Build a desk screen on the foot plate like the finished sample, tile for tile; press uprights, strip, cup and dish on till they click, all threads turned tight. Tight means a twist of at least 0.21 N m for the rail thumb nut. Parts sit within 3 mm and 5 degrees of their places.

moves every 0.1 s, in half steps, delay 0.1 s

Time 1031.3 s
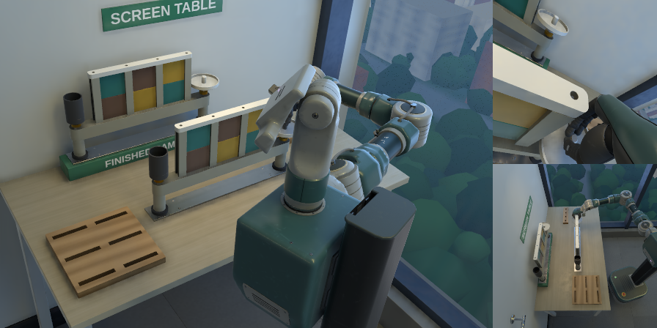C536 R550720621500600503469498595008t516533623i523550623m505562625r490543556l478541551e616668537

R512434478t499487501i501522502m500512500r500499503l500499503
R529428453t499483501i500525502m501516500r500498507l501498506
R547436429t500482501i499521502m501517500r500500504l501498505e554478447
R556442418t500488500i500513501m501510500r500500504l500500503e560478435
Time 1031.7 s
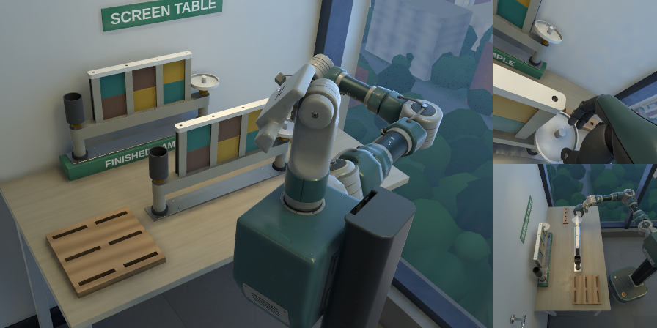C536 R554708614500600503469497595042t515518624i524574625m506577626r490541561l478540556e621665534

R553446421t500494500r500500502l500500502e555482434
R543458436r500500502l500500502
R529472453
R513486477i500501500r500499501
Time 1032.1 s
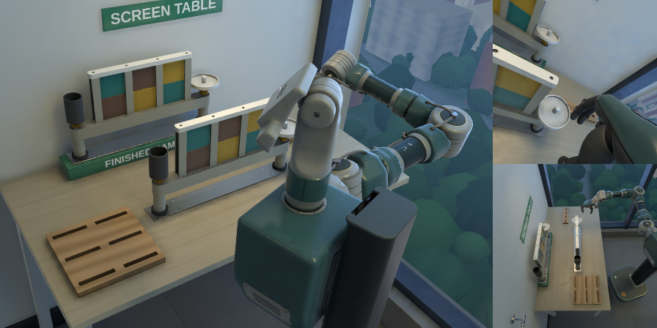C536 R565698600500600503469497595059t515509624i524583626m507584625r490541564l478539559e632661520

R504494493r500499501
hold
hold
Rr500500501
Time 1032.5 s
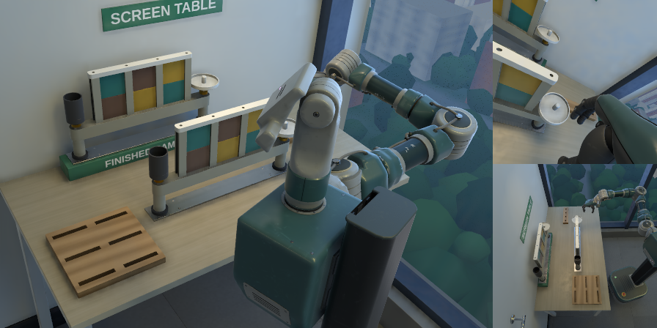C536 R566697598500600503469498595060t515509624i524584626m507584625r490540565l478539559e634660518

hold
hold
R499500499
hold
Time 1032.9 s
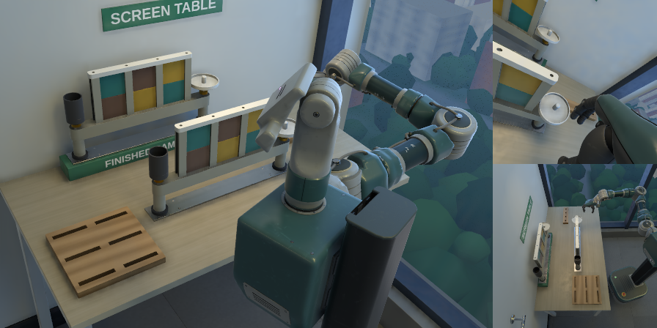C536 R566697598500600502469498595060t515509624i524584626m507584625r490540566l478539559e634660518

hold
hold
hold
hold
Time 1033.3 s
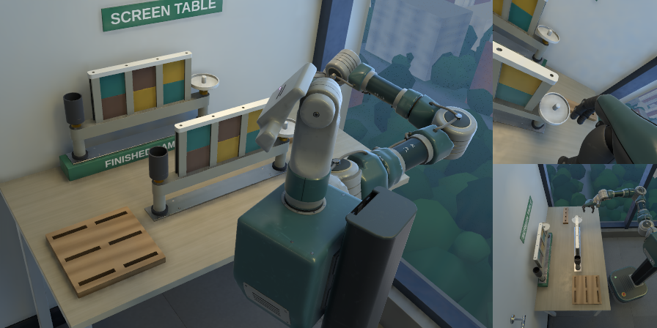C536 R566697598500600502469498595060t515509624i524584626m507584625r490540566l478539559e634661518

done
